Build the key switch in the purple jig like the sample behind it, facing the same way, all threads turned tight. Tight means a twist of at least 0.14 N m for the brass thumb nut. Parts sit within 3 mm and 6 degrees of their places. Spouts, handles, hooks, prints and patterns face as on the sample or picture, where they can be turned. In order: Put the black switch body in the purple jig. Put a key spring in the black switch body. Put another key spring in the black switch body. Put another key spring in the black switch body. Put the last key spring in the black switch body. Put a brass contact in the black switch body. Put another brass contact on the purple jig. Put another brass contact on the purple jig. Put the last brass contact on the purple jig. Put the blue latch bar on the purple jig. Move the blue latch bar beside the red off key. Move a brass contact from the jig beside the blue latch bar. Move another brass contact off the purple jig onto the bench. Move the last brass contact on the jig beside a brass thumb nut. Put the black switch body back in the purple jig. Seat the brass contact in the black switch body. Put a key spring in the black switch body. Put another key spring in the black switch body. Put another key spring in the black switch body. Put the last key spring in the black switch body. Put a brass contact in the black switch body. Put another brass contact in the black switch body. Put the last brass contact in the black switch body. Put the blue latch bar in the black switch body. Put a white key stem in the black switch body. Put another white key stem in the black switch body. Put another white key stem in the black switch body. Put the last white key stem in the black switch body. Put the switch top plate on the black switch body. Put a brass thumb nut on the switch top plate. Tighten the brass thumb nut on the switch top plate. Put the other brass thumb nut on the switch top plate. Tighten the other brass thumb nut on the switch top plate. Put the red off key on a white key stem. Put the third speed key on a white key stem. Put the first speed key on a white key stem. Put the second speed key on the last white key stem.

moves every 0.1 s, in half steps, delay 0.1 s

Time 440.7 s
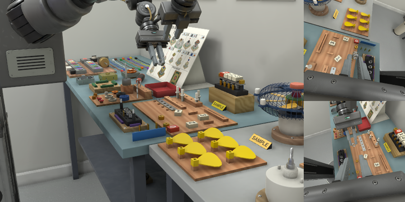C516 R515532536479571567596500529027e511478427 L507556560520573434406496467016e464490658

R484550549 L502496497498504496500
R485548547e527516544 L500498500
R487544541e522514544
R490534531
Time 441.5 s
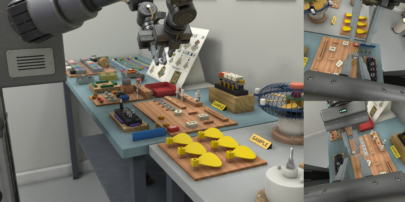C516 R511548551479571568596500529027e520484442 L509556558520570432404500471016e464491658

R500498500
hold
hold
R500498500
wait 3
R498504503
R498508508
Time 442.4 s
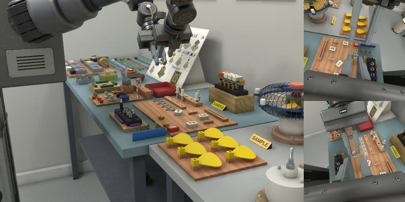C516 R511547551480571568596500529027e520484442 L509556558520571432404500471016e464491658

R496514514
R496516518
R494518517
R495516516
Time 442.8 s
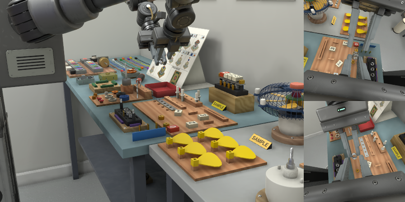C516 R510550554479571568596500529027e521485445 L509556558520571432404500471016e464490658

R494514513
R497510510
hold
hold
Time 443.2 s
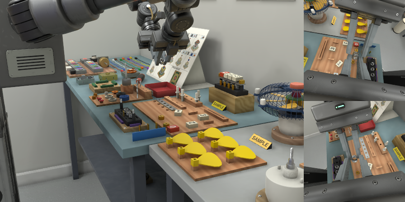C516 R509553556479571568596500529027e522487448 L509556558520571432404500471016e464490658

hold
R498500499499500502473
hold
R500500500500500500500
hold
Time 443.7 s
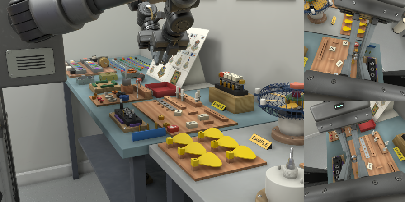C516 R509553556479571567596501529016e522487448 L508556558520571432404500471016e464491658

hold
hold
L500500500500500500510
L500500500500500500505
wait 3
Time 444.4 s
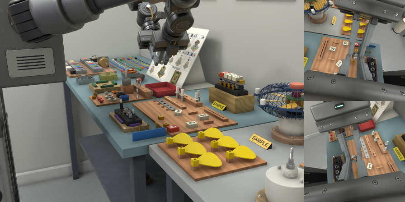C516 R509553556479571567596501529016e522487448 L509556558520571432404500471024e464490658

hold
L498498503
L496492507
L494482517
L492470528
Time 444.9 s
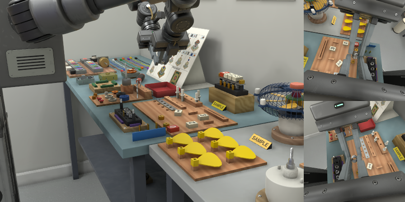C516 R509553556479571567596501529016e522487448 L508555559520571432404500471021e464490659

L490464536
L487462537
L488466530
L493476524
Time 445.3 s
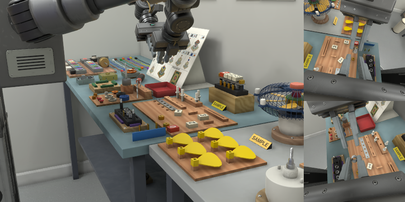C516 R509553556479571567596500529016e522487448 L506549565521570432404500471021e458487664

L497486512
R500500500
L500498500
hold
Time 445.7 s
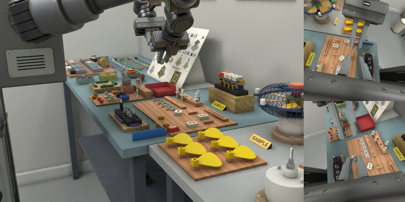C516 R509553556479571567596500529016e522487448 L505545568520571432404500471021e455485666

hold
R493494500492500498500 L493502519512500503500
R484490500481500493500 L485506544524500507500e489456491
R464490501456498485500 L471510583544500513500e483426482
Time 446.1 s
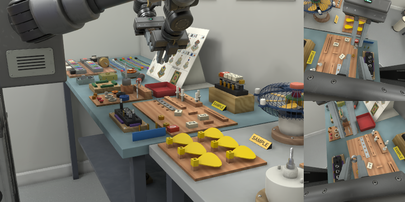C516 R509552556480573565596501529016e522486449 L505545570519574436404500471021e454484666

R446498500429496478500 L458516615561500519500e483410471
R432508501414496471500 L451514639571500522500e487404457
R426524499414496471500 L448514651573500523500e492414451
R422548504436496478500 L451510650563500520500e485436467
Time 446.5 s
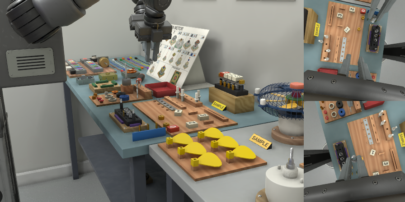C516 R498553556492597524595500531016e516464476 L497548593509595471404500471021e451468661

R422570509463496487500 L453508642550500514500e475462492
R425588511484496495500 L455508634530500509500e452488529
R429596513496494500500 L455508632516500505500e431506556
R438598514 L454508629e420518566
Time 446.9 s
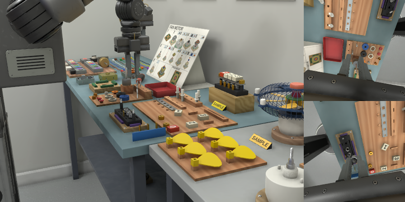C516 R483567558500600500594500534016e506462509 L488550621501600499404500471021e445459660

R451592515 L457508621e420524562
R471582508 L467506592e441520543
R488574500 L478504559
R500554496 L492500525
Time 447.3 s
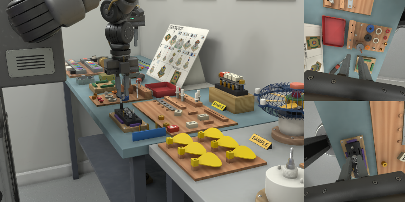C516 R474585560500600500594500535016e506476523 L480552643500600500404500471021e430464672

R502536497
R500516500501498498500
L500500500
R500500500
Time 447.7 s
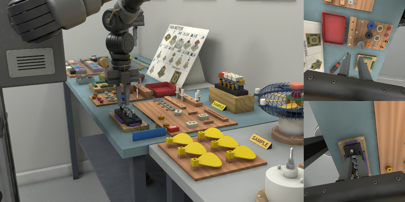C516 R474592560500600500593500536016e507483525 L479552645500600500404500471021e427464673

hold
hold
hold
R500502500
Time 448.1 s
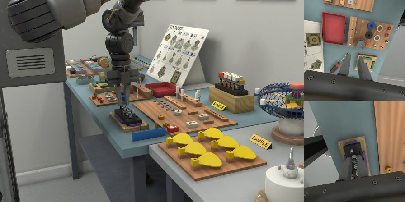C516 R474592560500600500593500536016e507483525 L479552645500600500404500471021e427464673

R500506500
R500510500
R500510500499500502500
R500510500
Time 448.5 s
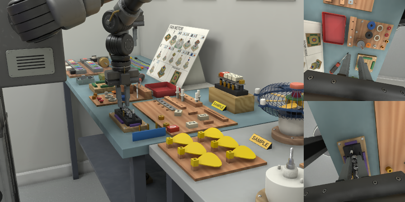C516 R474593560500600500593500536016e507484526 L479552645500600500404500471021e428464673

R498508499
hold
hold
hold
R501500498
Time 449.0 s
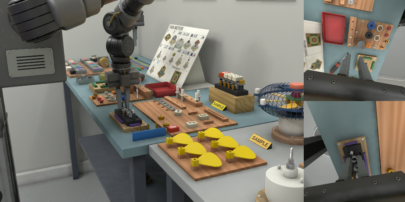C516 R474594560499600500593501536016e507485526 L479552645500600500404500471021e428464673

hold
R501500498500500500510
R500500500500500500506
hold
hold
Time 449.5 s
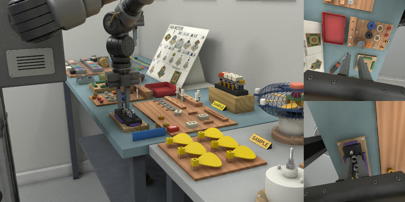C516 R474594560499600500593501536016e507485526 L479552645500600500404500471021e428464673

hold
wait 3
R500494500
R500484500
R501462498
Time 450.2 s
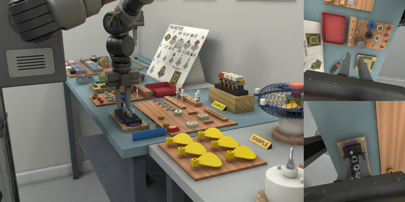C516 R474594560499600500593501536022e507485526 L479552645500600500404500471021e428464673

R502442497500504500500
R512430484501522498500
R524434468500544500500
R542456446500572500500
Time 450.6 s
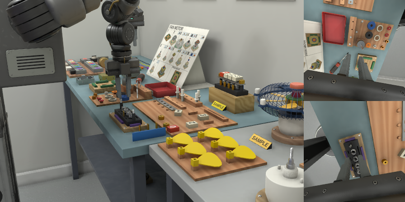C516 R476582558500600500596500527022e507477522 L479552645500600500404500471021e428464673

R560482429500594500500
R567502417500608500500
R568516415499612502500
R567522417500612500500e538520406
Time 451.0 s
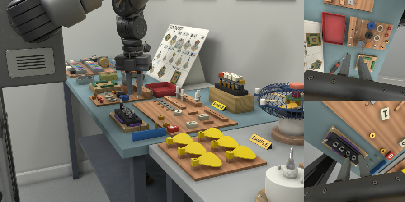C516 R487579544500600501593500463022e515474504 L479552645500600500404500471021e427464673

R565526420500608500500e530520408
R553532432498592499500
R541540448498570499500
R522536471500540500500
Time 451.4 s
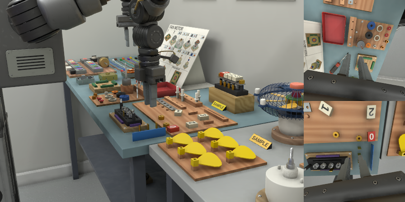C516 R499585529500600500548500412022e522479486 L479552645500600500404500471021e427464673

R510528487500518500500
R501514498
hold
hold
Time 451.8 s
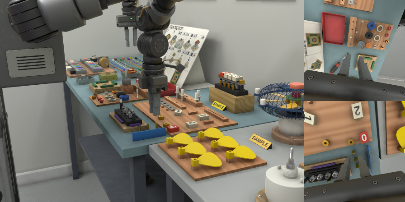C516 R501590526500600500536500407022e524484482 L479552645500600500404500471021e427464673

R500500500
hold
hold
R500508500
R500516500
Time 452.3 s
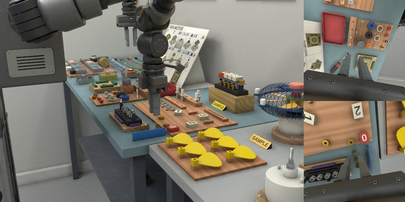C516 R501590526500600500536500407022e524484482 L479552645500600500404500471021e428464673

R500528500
R500534500500498500500
R500536500
R500532500
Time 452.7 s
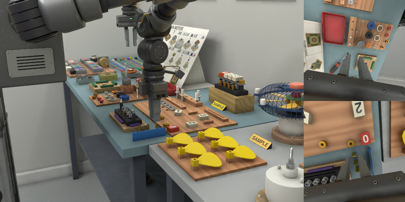C516 R501596526500600500537500407022e525489483 L479552645500600500404500471021e428464673

R500522500
R500512500
hold
hold
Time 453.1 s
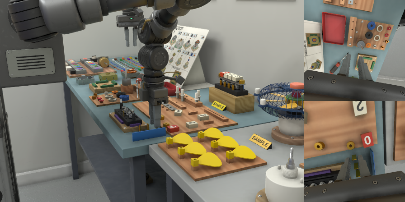C516 R501600527500600500537500407022e526493484 L479552645500600500404500471021e428464673

hold
R500500500500500500478
hold
hold
hold
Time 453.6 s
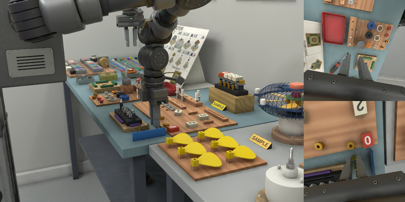C516 R501600527500600500537500407011e526493484 L479552645500600500404500471021e428464673

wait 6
R499500497
hold
hold
hold
R500494500
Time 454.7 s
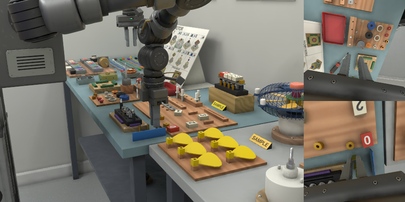C516 R501600526500600500537500407011e526493484 L479552645500600500404500471021e428464673

R500484500
R500462500e492462498
R496440502
R487426513
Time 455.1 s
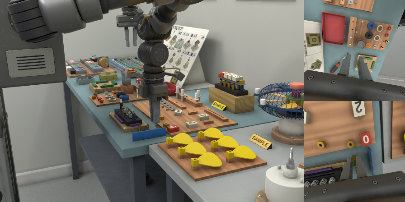C516 R501595526500600500537500407011e525490484 L479552645500600500404500471021e427464673

R470426526
R446444549
R427466570e469468593
R416486584499502502500e462484615
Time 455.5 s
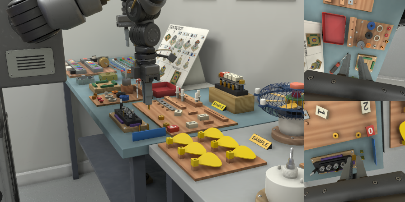C516 R494582533500600500537500407011e521478488 L479551645500600501404500471021e428464673

R410496590
R410506586
R415516577
R436532559
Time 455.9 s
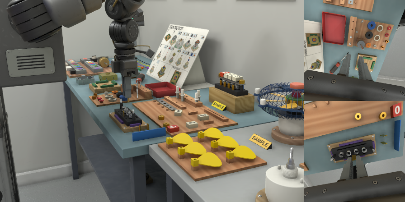C516 R476582551500600499536500407011e513477512 L479552645500600500404500471021e428464673

R459542541
R481540519
R494530506
R501518498
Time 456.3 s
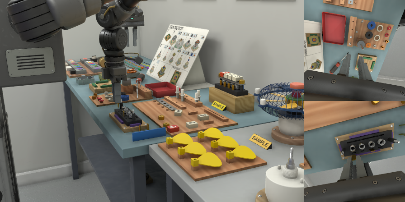C516 R469589558499600500536500407011e508484525 L479552645500600500404500471021e428464673

R501506498
hold
hold
R500502500
R500506500
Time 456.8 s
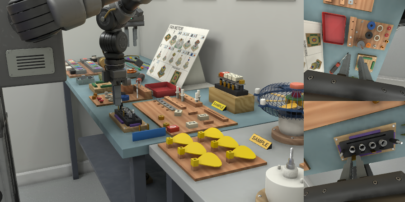C516 R469591558499600500536500407011e508486525 L479552645500600500404500471021e428464673

R500508500
R500510500
R500510500
R498508499
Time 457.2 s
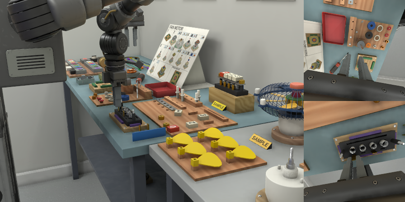C516 R469592558499600500536500407011e508487526 L479552645500600500404500471021e428464673

Re495496504
hold
hold
hold
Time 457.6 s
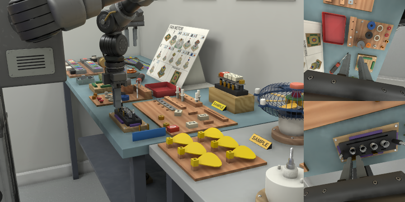C516 R469593558500600500536500407011e507487526 L479552645500600500404500471021e428464673

R500504500500500500500
R500506500
R500510500
R500512500
